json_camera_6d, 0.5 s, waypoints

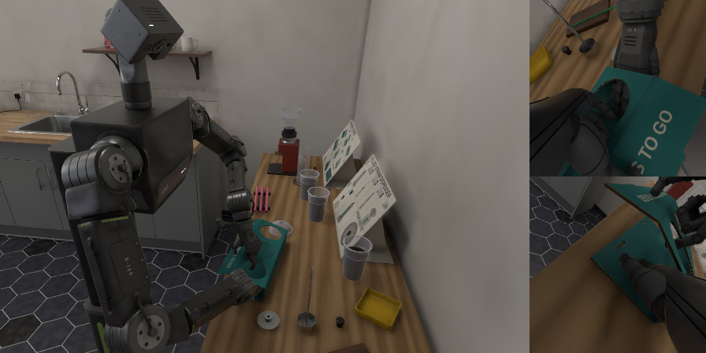R -64 406 1031, -2 91 41, 18 -40 90, 25, tips 46 87 63, 22 120 81, 4 130 85, -15 122 82, -33 101 74. L -73 277 1101, -30 80 52, -73 -55 41, 43, tips 12 -2 99, 13 -78 101, 5 -37 62, -9 -34 56, -18 -33 50. Base. Camera 808, 2 -90 -43
{"right": {"position": [-0.064, 0.406, 1.031], "rotation": [-0.983, -0.091, 0.158, 0.181, -0.403, 0.897], "gripper": 0.025, "thumb": [0.046, 0.087, 0.063], "index": [0.022, 0.120, 0.081], "middle": [0.004, 0.130, 0.085], "ring": [-0.015, 0.122, 0.082], "little": [-0.033, 0.101, 0.074]}, "left": {"position": [-0.073, 0.277, 1.101], "rotation": [-0.614, 0.252, -0.748, -0.728, -0.546, 0.413], "gripper": 0.043, "thumb": [0.012, -0.002, 0.099], "index": [0.013, -0.078, 0.101], "middle": [0.005, -0.037, 0.062], "ring": [-0.009, -0.034, 0.056], "little": [-0.018, -0.033, 0.050]}, "base": [0.000, 0.000, 0.000]}

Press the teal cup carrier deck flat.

{"right": {"position": [-0.067, 0.415, 1.031], "rotation": [-0.985, -0.096, 0.145, 0.170, -0.345, 0.923], "gripper": 0.011, "thumb": [0.047, 0.087, 0.063], "index": [0.022, 0.120, 0.080], "middle": [0.006, 0.103, 0.105], "ring": [-0.015, 0.122, 0.082], "little": [-0.034, 0.103, 0.072]}, "left": {"position": [-0.085, 0.289, 1.113], "rotation": [-0.739, 0.224, -0.635, -0.645, -0.508, 0.572], "gripper": 0.041, "thumb": [0.011, -0.003, 0.099], "index": [0.013, -0.078, 0.101], "middle": [0.005, -0.037, 0.062], "ring": [-0.009, -0.033, 0.055], "little": [-0.018, -0.033, 0.050]}, "base": [0.000, 0.000, 0.000]}
